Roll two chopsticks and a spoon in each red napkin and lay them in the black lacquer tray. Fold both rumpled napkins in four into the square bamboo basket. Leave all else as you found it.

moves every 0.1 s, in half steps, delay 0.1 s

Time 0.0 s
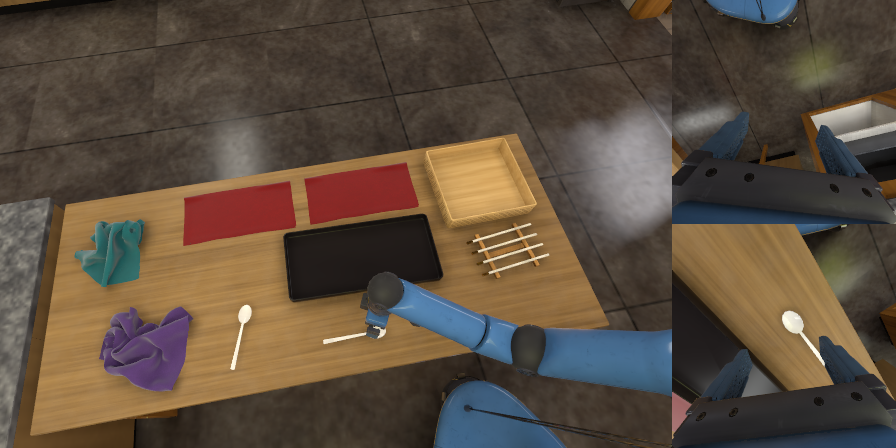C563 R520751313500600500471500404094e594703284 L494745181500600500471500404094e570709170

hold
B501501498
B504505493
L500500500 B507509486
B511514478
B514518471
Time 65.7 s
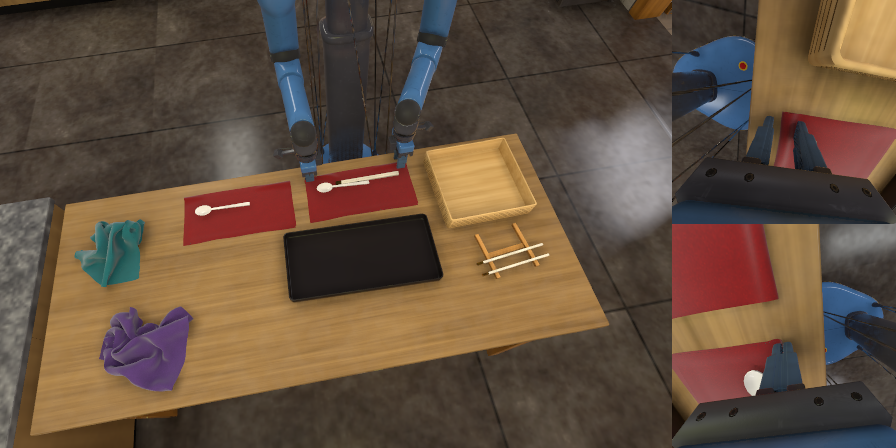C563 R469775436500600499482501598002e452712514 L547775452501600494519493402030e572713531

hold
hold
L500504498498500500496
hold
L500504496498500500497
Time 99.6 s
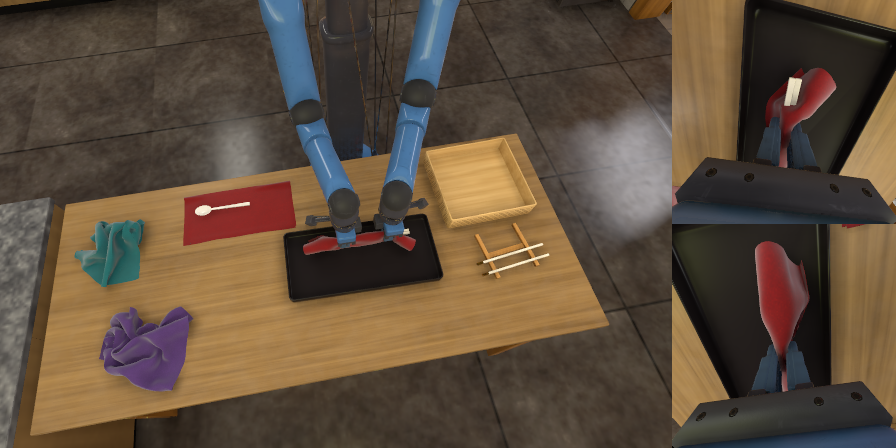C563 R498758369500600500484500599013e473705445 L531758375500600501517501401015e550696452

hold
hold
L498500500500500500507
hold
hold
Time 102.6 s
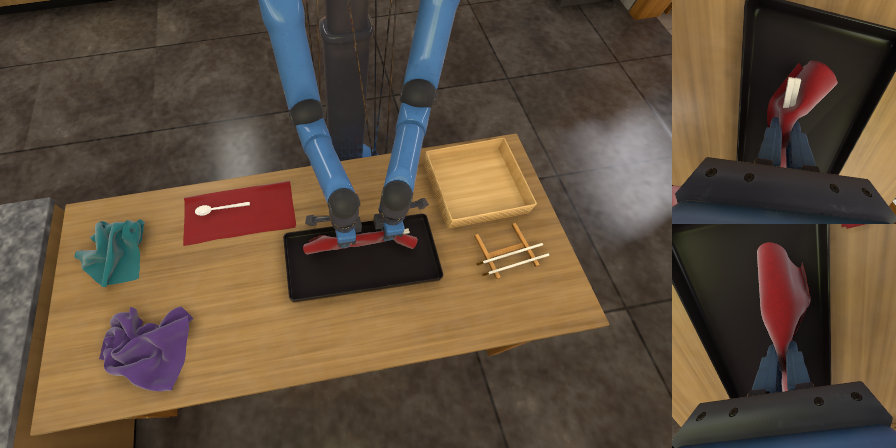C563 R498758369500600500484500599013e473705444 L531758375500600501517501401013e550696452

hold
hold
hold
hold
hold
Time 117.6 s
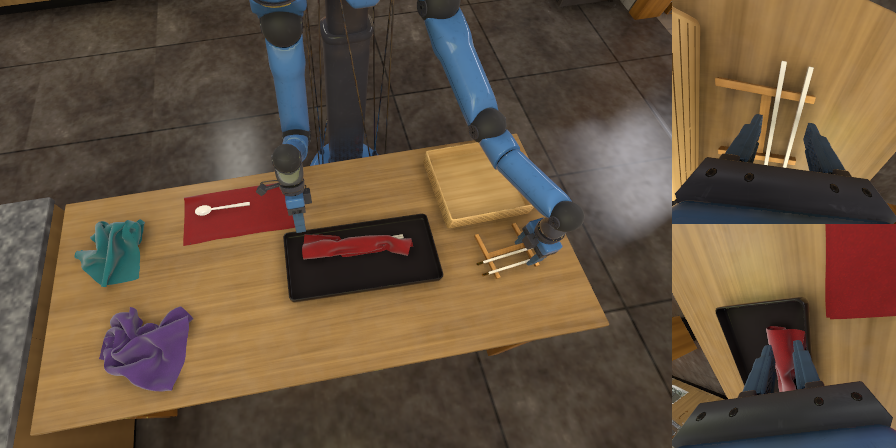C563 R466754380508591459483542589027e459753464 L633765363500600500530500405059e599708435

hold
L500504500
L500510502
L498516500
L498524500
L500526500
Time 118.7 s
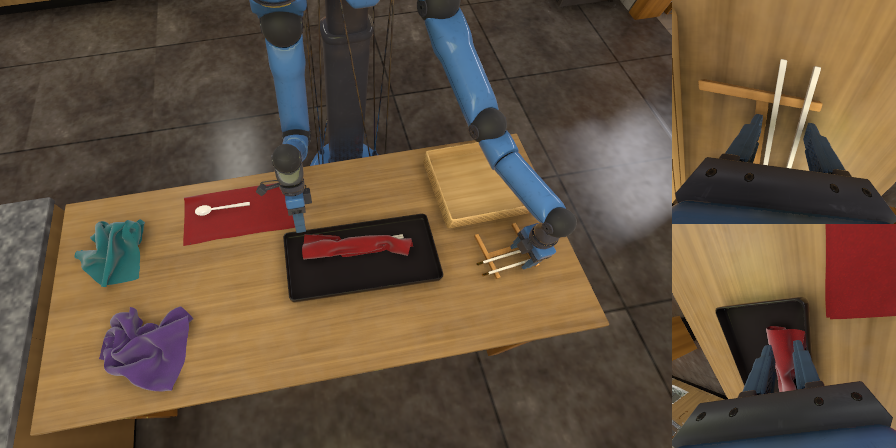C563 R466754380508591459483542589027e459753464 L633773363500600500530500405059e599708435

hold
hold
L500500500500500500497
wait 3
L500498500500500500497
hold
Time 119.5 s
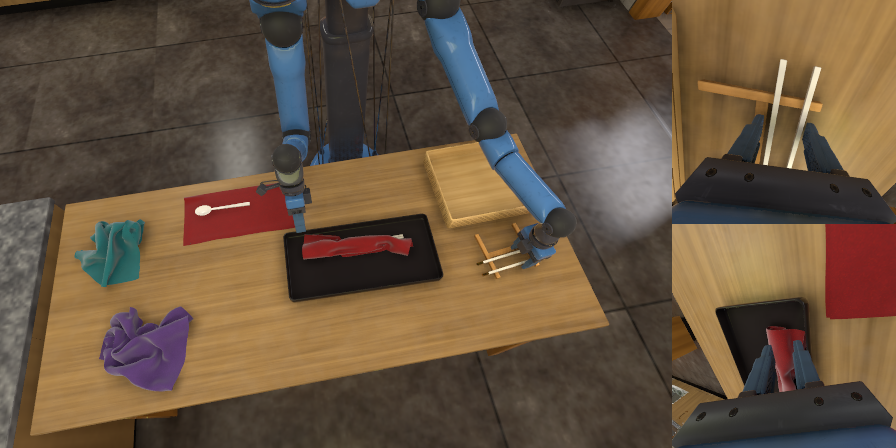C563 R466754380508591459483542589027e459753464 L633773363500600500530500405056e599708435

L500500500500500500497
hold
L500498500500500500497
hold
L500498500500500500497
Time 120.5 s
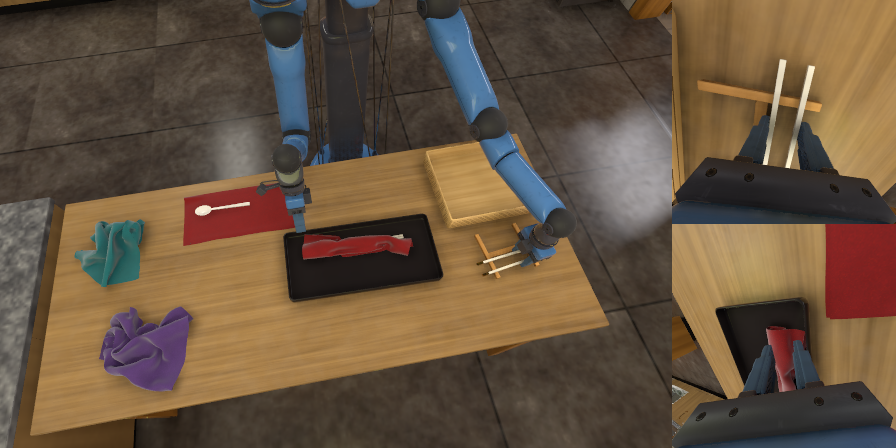C563 R466754380508591459483542589027e459753464 L633773362500600500530500405038e599707434

L500498500500500500497
L500498500
L498500500500500500497
hold
L500498500500500500497
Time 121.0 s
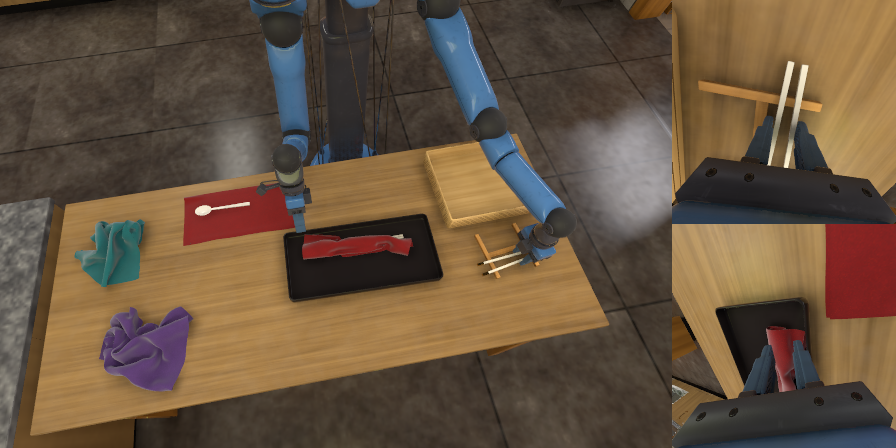C563 R466754380508591459483542589027e459753464 L633773363500600500530500405032e599707434

hold
L500500500500500500497
L500500500
L500498500500500500497
hold
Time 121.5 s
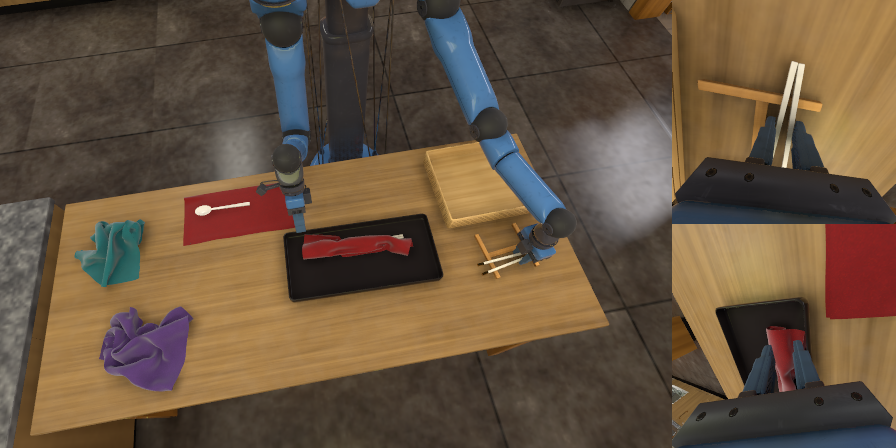C563 R466754380508591459483542589027e459753464 L633773362500600500530500405023e599707434

L500500502500500500497
hold
L500500500500500500497
hold
L500498500500500500497
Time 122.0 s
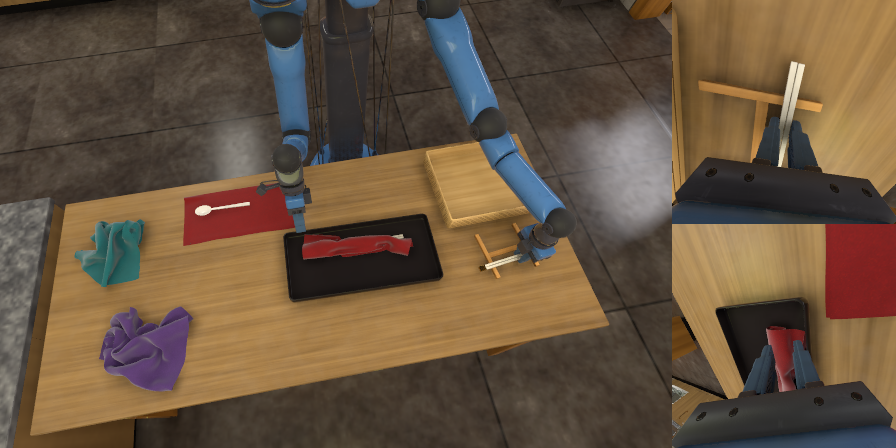C563 R466754380508591459483542589027e459753464 L633773363500600500530500405017e599707434

hold
L500500500500500500497
hold
hold
hold
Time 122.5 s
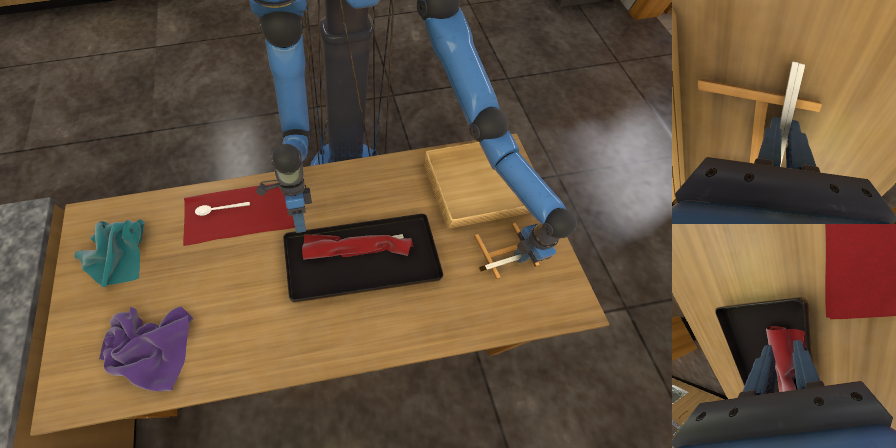C563 R466754380508591459483542589027e459753464 L633773362500600500530500405013e599707434

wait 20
R500496502 L500496502
R500488502e500492500 L500488502e498498504
R500476500e500478502 L500476500e498482502
R500464500e500464502 L500464500e500466500
R500454500e500458498 L498454500e500462502
R500448500e500458494 L500448500e498462502
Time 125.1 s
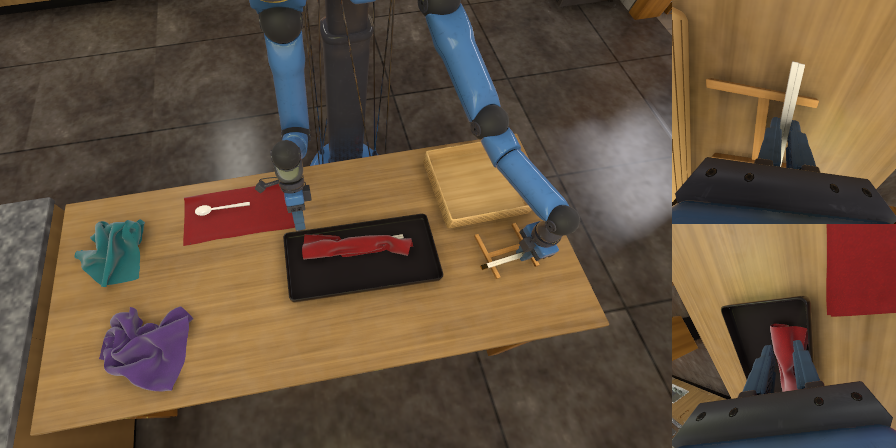C563 R466748380508591459483542589027e459747463 L633767363500600500530500405013e599701435

R500454500e500460496 L500454500e500464502
R500460500e500462500 L500458500e500464502
R500464500e500462504 L500462500e500464500
R500460500e500462502 L500462500e500462500
R498462502e500462502 L500464500e500462500
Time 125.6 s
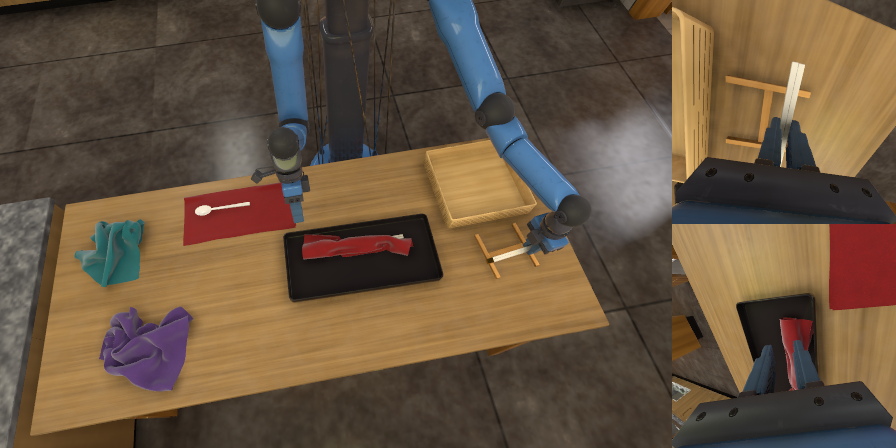C563 R466736380508591459483542589027e459736462 L633755363500600500530500405013e599691435

R498460502e500462502 L500460500e500464502
R500462500e500462504 L500462500e500464502
R500462500e500462504 L500462500e500462502
R500464500e500462504 L500462500e500462500
R500462500e500462502 L500460500e500464502
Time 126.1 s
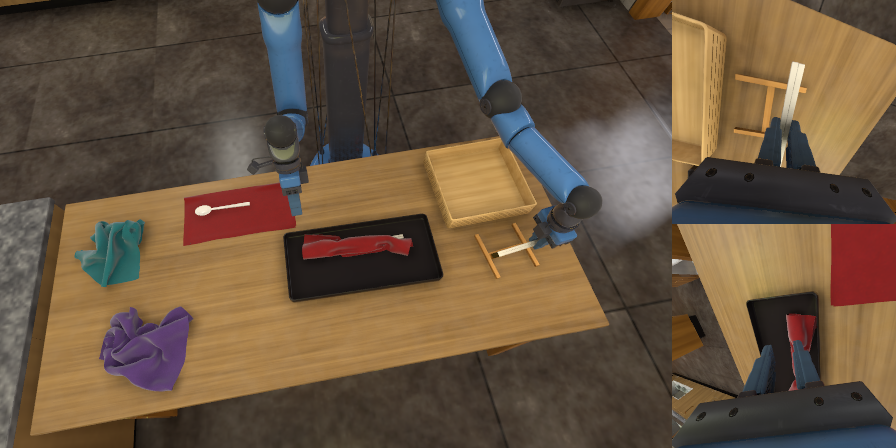C563 R466725380508591459483542589027e459725463 L633745363500600500530500405013e599680435

R500462500e500462502 L500462502e500464502
R500460500e500460502 L500462502e500462502
R500464502e500460506 L500464500e500460500
R500472502e500462510 L500470500e500460500
R500482500e500476510 L500482500e500472500
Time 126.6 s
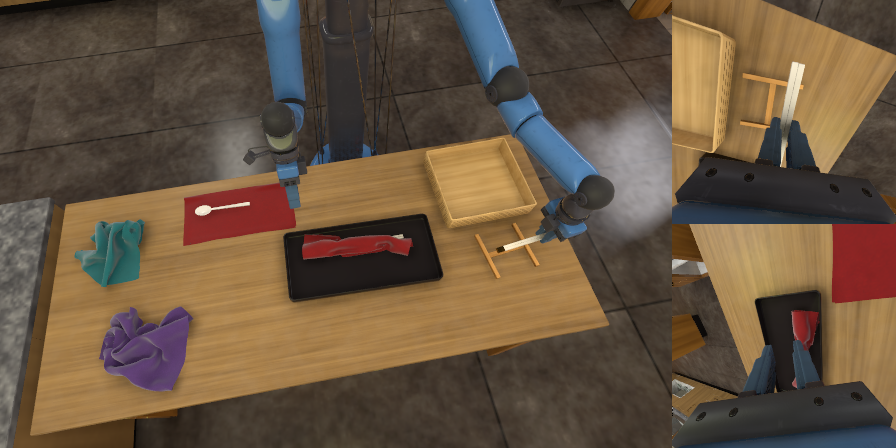C563 R466716380508591459483542589027e459717463 L633735363500600500530500405013e599671435

R500494500
hold
hold
hold
hold
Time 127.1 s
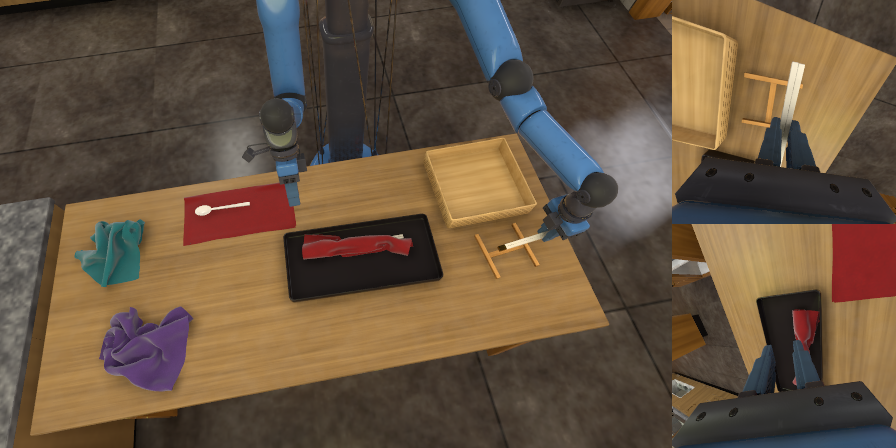C563 R466714380508591459483542589027e459714464 L633733363500600500530500405013e599667434

hold
hold
hold
B500498500
B500496500
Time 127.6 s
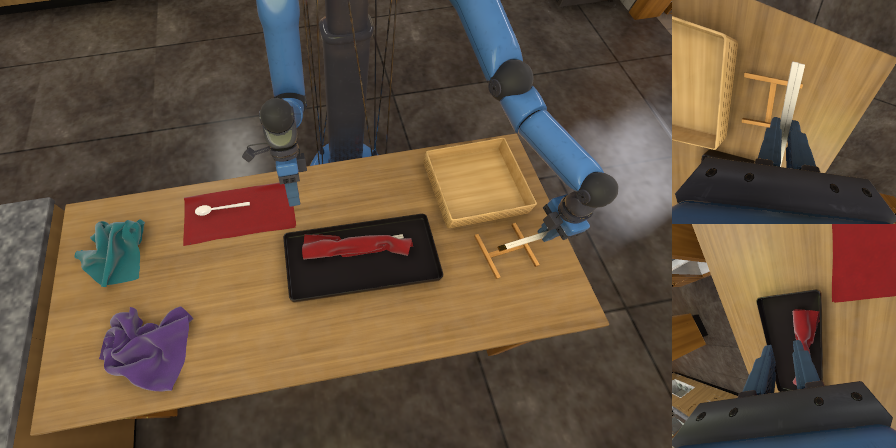C563 R466714380508591459483542589027e459714464 L633733363500600500530500405013e599667434

B500495500
B500494500
B500493500
B500492500
B500491500
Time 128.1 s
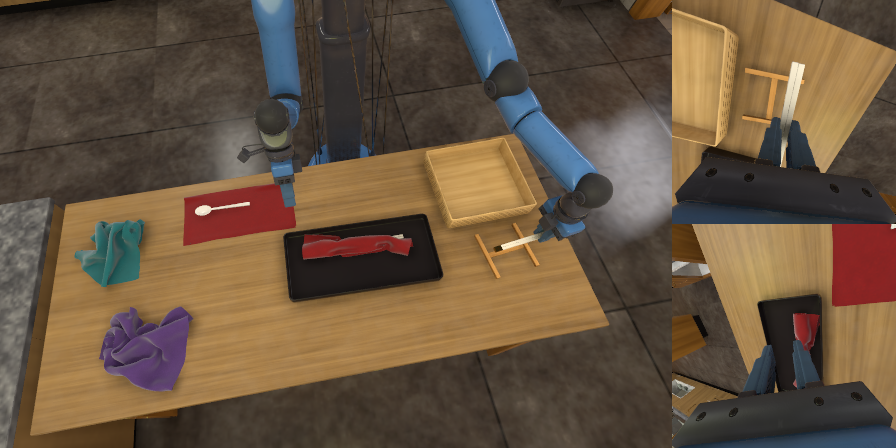C563 R462714379508591459483542589027e455714463 L629733362500600500530500405013e595667434

B500490500
B500490500
B500490500
B499490500
B499490500
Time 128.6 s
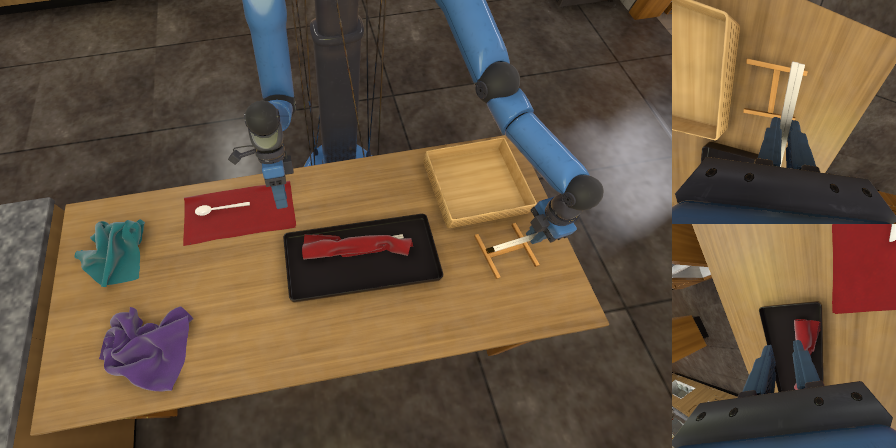C563 R457714378508591459483542589027e450714462 L624733361500600500530500405013e590667433

B500490500
B500490500
B500490500
B500491500
B500492500
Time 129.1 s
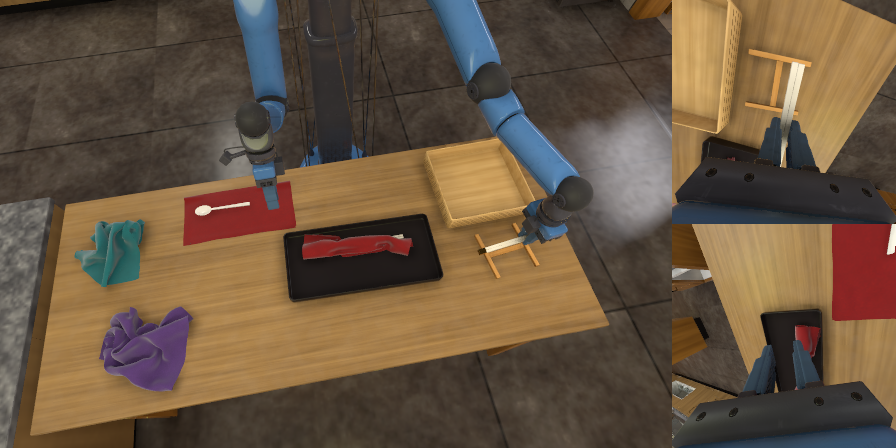C563 R452714377508591459483542589027e445714461 L619733360500600500530500405013e585667432

B500493500
B500494500
B500495500
B500496500
hold
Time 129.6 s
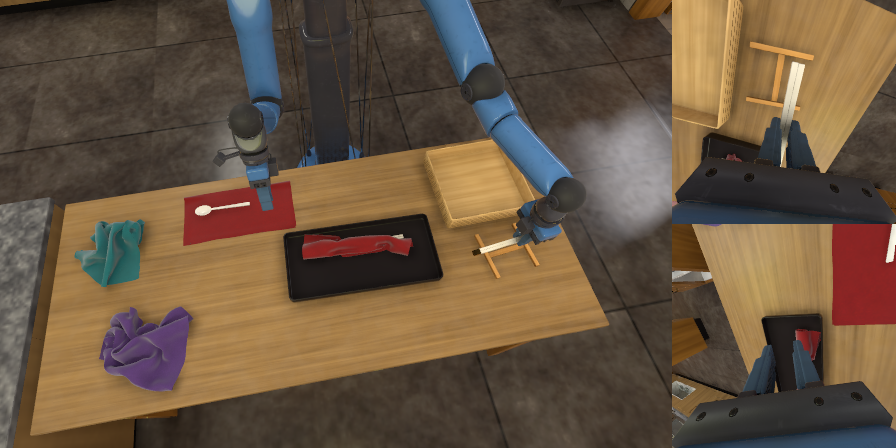C563 R449714377508591459483542589027e442714461 L616733360500600500530500405013e582667431

B500499500
hold
B500498500
B500497500
B500496500
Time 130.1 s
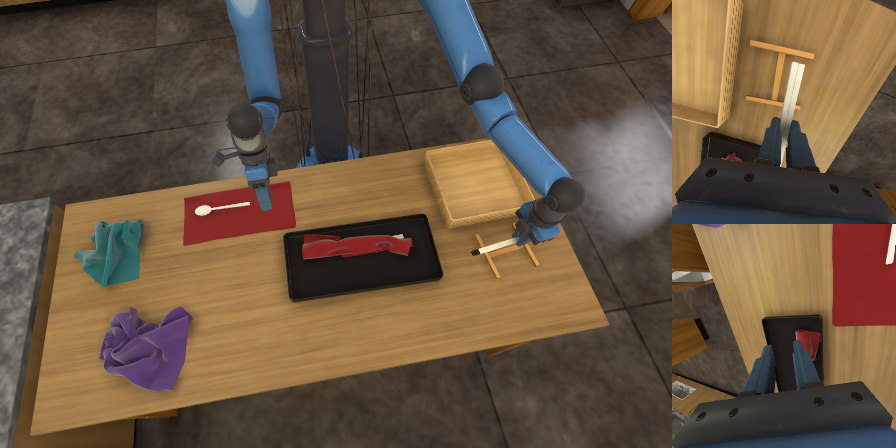C563 R448714376508591459483542589027e441714460 L615733359500600500530500405013e581667431

B499495500
L498498500 B499494500
B500493500
B500492500
B500491500
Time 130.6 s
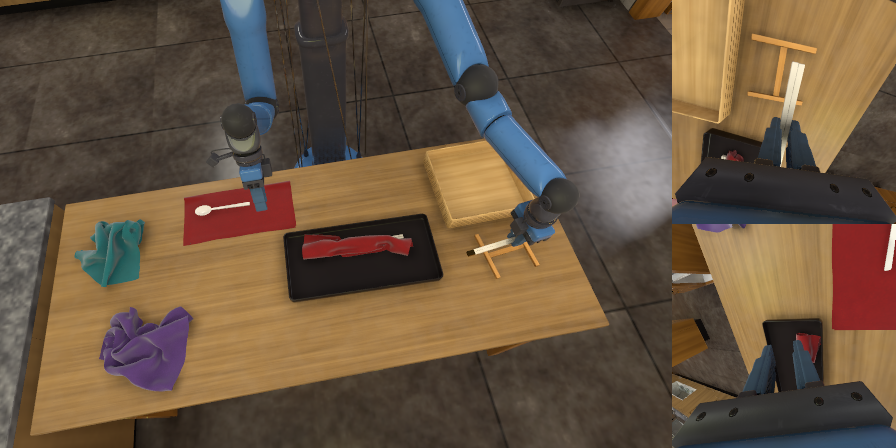C563 R444714376508591459483542589027e437714460 L611733359500600500530500405013e577667431

B500491500
B500490500
B500490500
B500490500
B500490499
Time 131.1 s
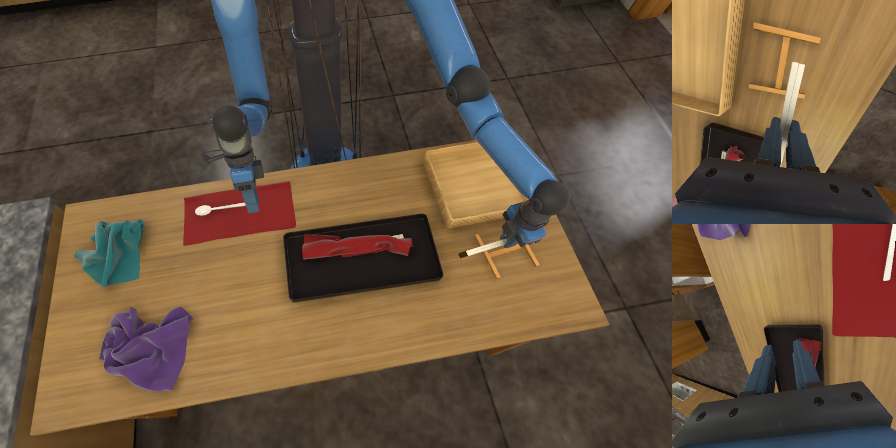C563 R439714375508591459483542589027e432714459 L606733358500600500530500405013e572667430

B499490500
B500490500
B500490500
B500491500
B499492500
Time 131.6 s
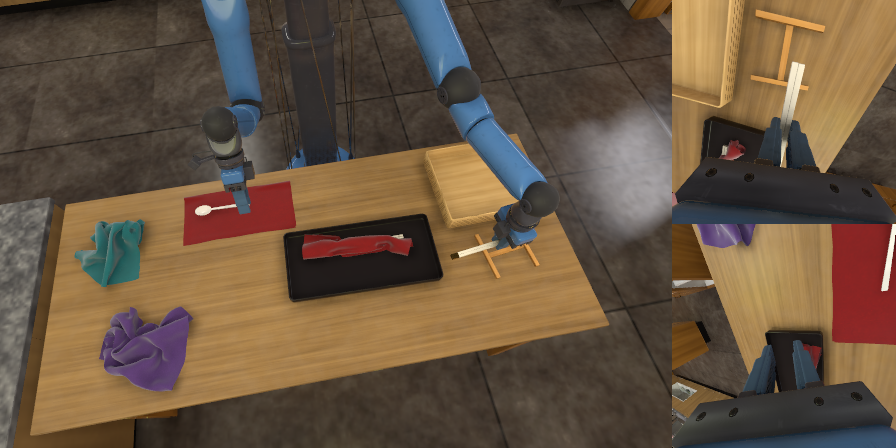C563 R434714374508591459483542589027e428714458 L601733357500600500530500405013e567667429

B500493500
B500494500
B500495500
B500496500
hold
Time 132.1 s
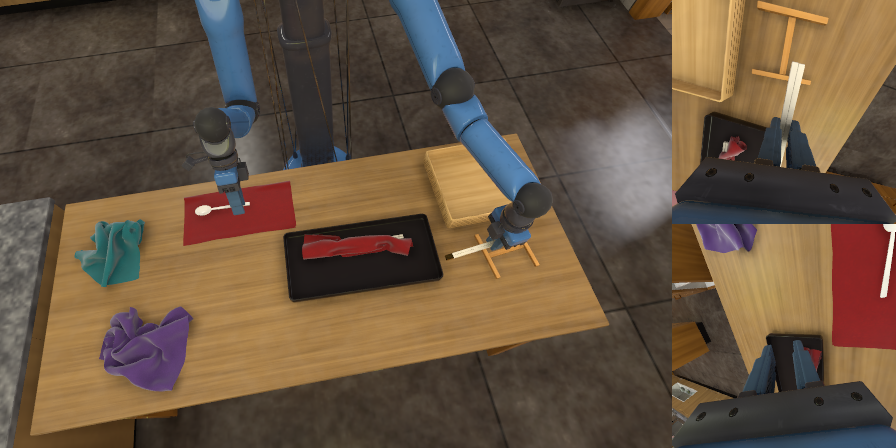C563 R430714374508591459483542589027e424714458 L598733356500600500530500405013e563667428

B500499500
hold
B500498500
B500497500
B500496500
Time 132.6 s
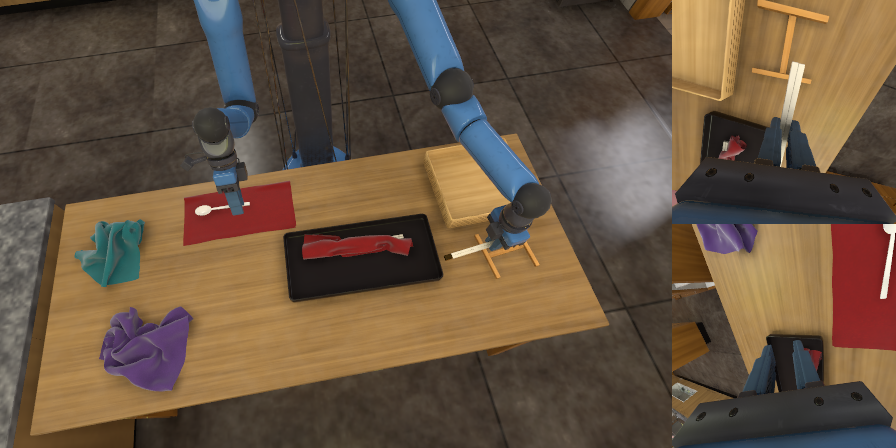C563 R430714374508591459483542589027e423714458 L597733356500600500530500405013e563667428

B500495500
B500494500
B500493500
B500492500
B499491500
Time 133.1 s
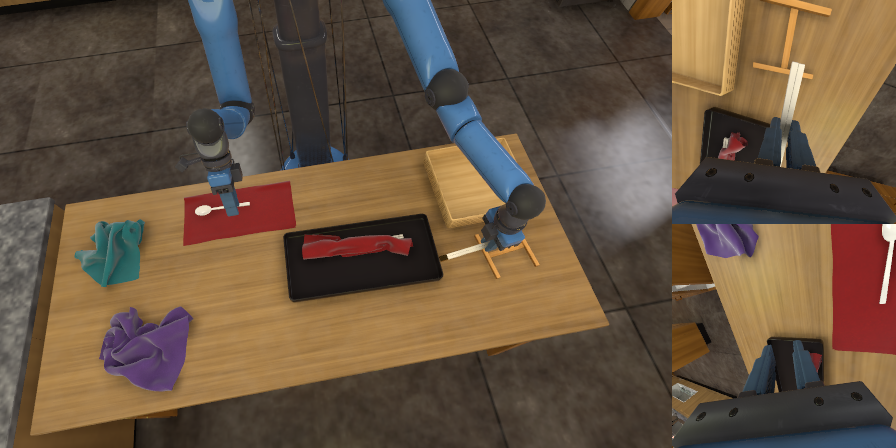C563 R426714373508591459483542589027e419714457 L593733356500600500530500405013e559667427

B499491500
B500490500
B500490500
B500490500
B500490499
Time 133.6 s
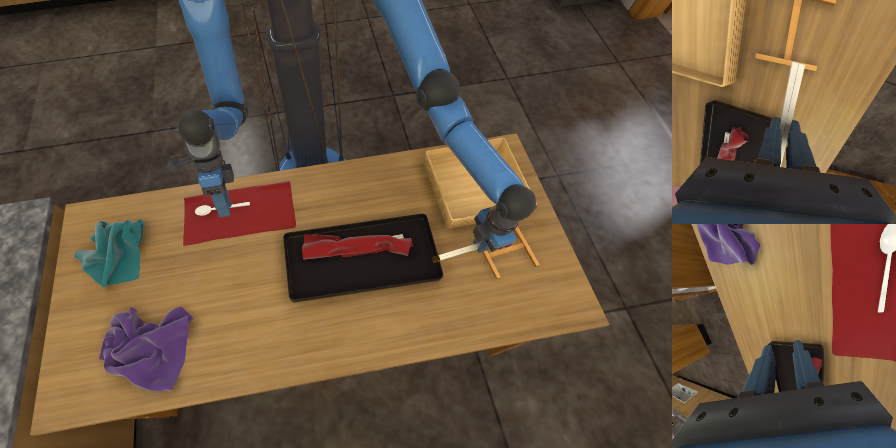C563 R421714372508591459483542589027e414714456 L588733355500600500530500405013e554667427

B500489500
B500490500
B500491500
B500491500
B499492500
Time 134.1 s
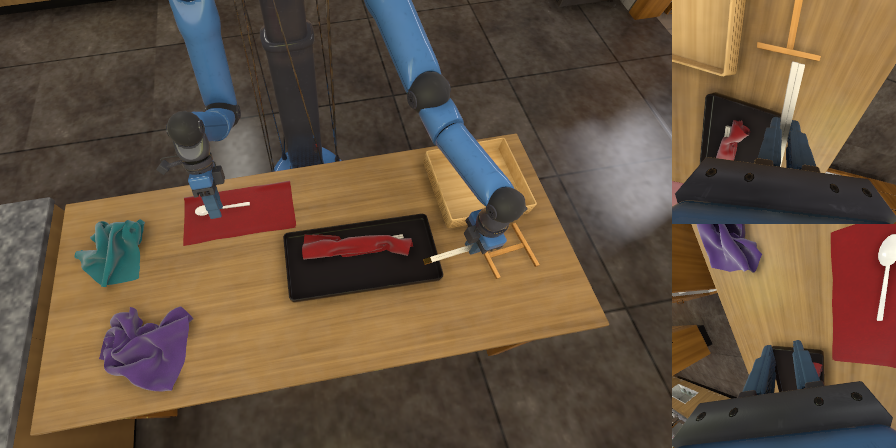C563 R416714371508591459483542589027e410714455 L583733354500600500530500405013e549667426

B500493500
B500494500
B500495500
B500496500
hold
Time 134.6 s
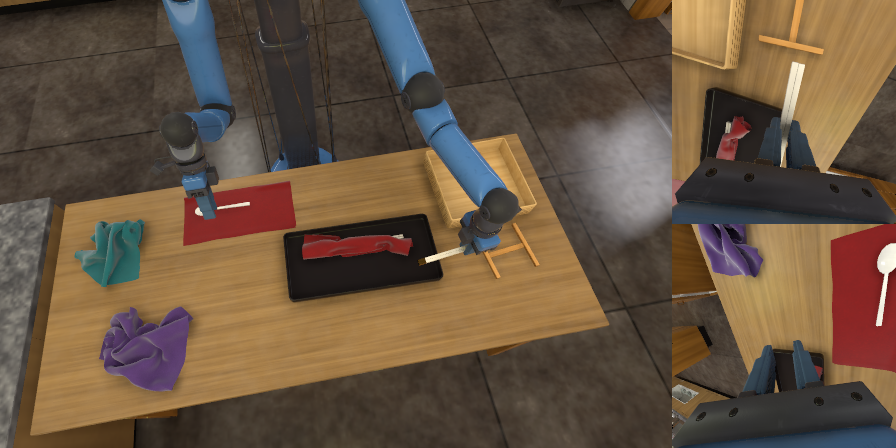C563 R412714371508591459483542589027e406714455 L579733353500600500530500405013e546667425

hold
B500499500
hold
B499497500
B499496499
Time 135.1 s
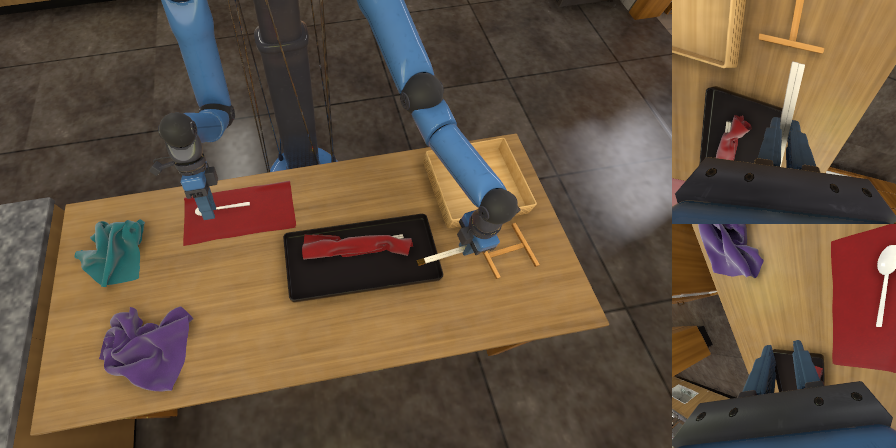C563 R412714370508591459483542589027e405714455 L579733353500600500530500405013e545667425

B500495500
B500494500
B500492500
B500492500
B500492500
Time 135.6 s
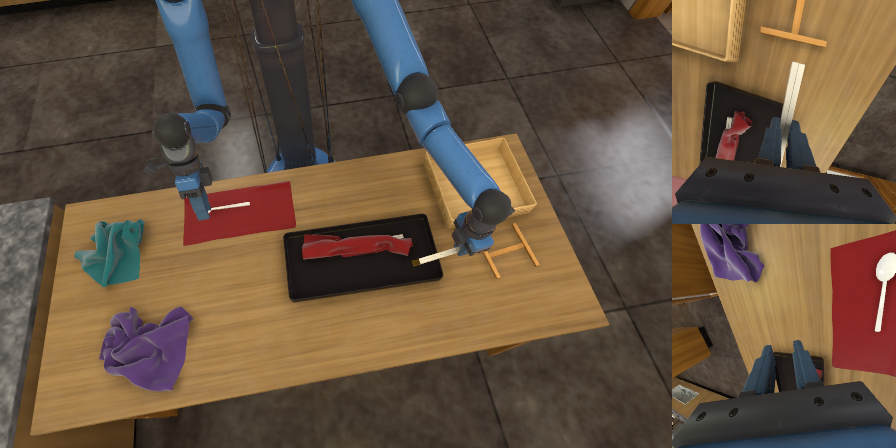C563 R408714370508591459483542589027e402714454 L575733352500600500530500405013e542667424

B500491500
B500490500
B500489500
B500489500
B500490500
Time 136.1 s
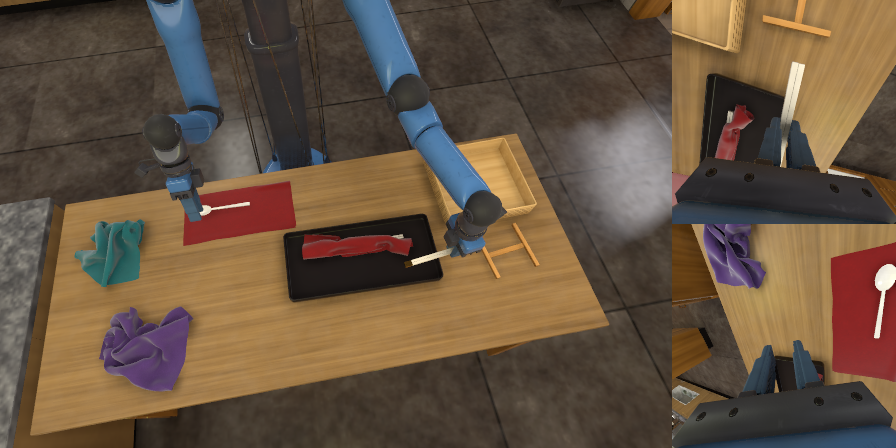C563 R403714369508591459483542589027e397714453 L570733352500600500530500405013e537667423

B499490500
B499490500
B500490500
B500491500
B500492500
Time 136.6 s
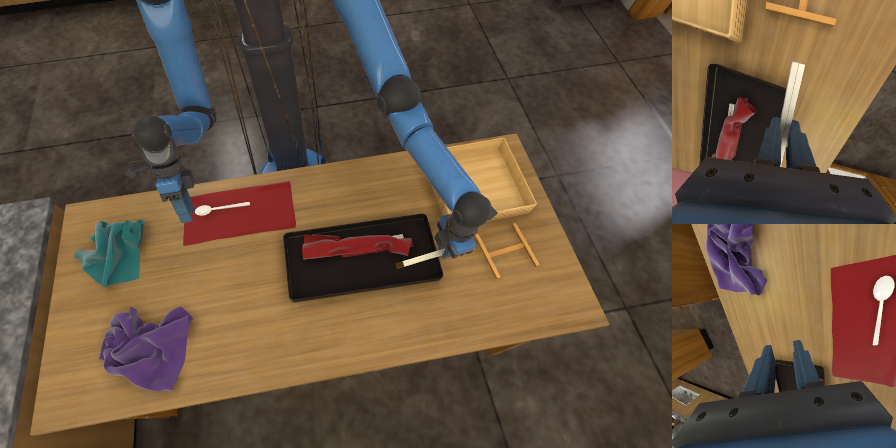C563 R397714368508591459483542589027e390714452 L564733351500600500530500405013e530667422

B500493500
B500494500
B500495500
B500496500
hold
